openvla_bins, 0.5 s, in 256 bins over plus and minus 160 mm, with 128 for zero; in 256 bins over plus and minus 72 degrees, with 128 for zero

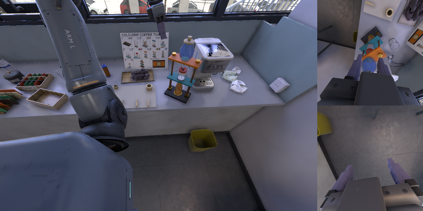R 406 659 478, 0 57 82, 16 81 -57, 94. L 19 -366 540, 24 53 82, -15 -81 57, 43. Base. Head 81 55. Camera 1717, 0 -57 -82

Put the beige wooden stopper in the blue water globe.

128 128 128 128 128 128 255 120 130 128 128 128 128 117 128 128 128 128 128
